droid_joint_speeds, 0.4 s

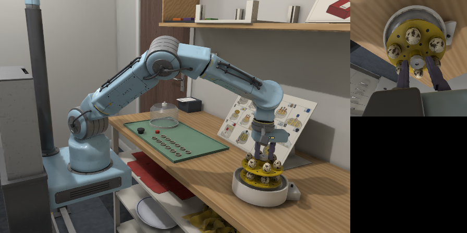R joints 68 48 39 77 -53 77 -104, 475 -435 139, 0 0 -100, 84 -55 0, 33. Torso joints 524. Base. Camera -208 -975 514, 53 80 -30, 84 -54 4

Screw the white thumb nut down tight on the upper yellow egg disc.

[-0.01, 0.01, -0.01, -0.04, -0.01, 0.02, -0.03, 0.70, 0.000, 0.000, 0.000, 0.000]
